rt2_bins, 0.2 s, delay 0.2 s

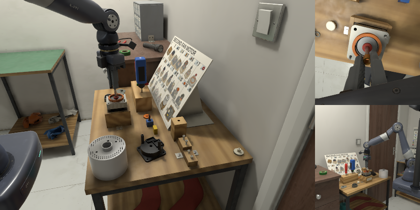R 433 248 161, 0 0 -100, 49 -87 0, 13. Base. Camera 435 -463 468, 20 85 -50, 97 -23 -1

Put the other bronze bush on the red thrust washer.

0 128 128 126 128 128 128 255 128 128 128
